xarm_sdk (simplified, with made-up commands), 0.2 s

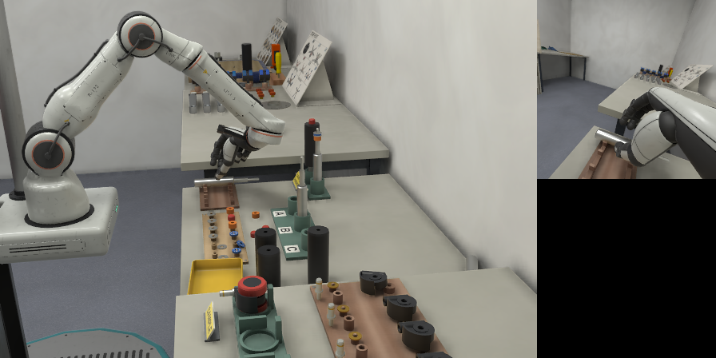R 480 281 83, -44 28 -85, 0 95 31, 38, tips 21 37 177, 34 96 178, 9 96 178, -14 57 94, -30 56 85. Base. Camera 428 -1482 701, 11 93 -35, 99 -12 -3
arm.set_servo_cartesian([480.0, 281.4, 83.2, 159.8, -24.5, -171.5])
arm.set_gripper_position(238)
arm.move_thumb(20.8, 36.8, 176.6)
arm.move_index(34.0, 96.2, 177.8)
arm.move_middle(8.6, 96.3, 177.9)
arm.move_ring(-14.1, 57.3, 94.1)
arm.move_little(-30.1, 55.6, 84.9)
base.move(0.0, 0.0, 0.0)

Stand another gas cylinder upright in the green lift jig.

arm.set_servo_cartesian([480.7, 283.0, 75.3, 159.8, -24.5, -171.5])
arm.move_thumb(20.9, 36.7, 176.7)
arm.move_index(34.0, 96.7, 177.8)
arm.move_ring(-14.2, 57.2, 94.0)
arm.move_little(-30.6, 55.5, 84.4)
base.move(-0.1, 0.2, 0.0)
